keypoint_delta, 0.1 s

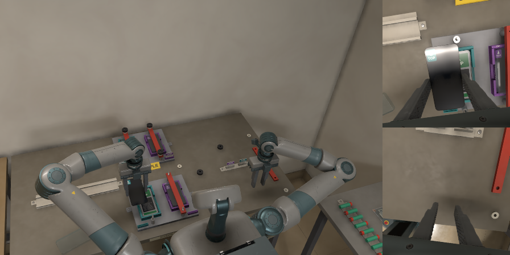R 376 1303 1139, 0 100 -1, 95 1 30, 38. L -180 1277 1052, -1 100 0, 94 0 34, 71. Base. Camera 1379, 3 65 76, 100 -5 0

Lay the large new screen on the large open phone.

R569509511501500501501499500 L542527495498500497508502501 B500500500
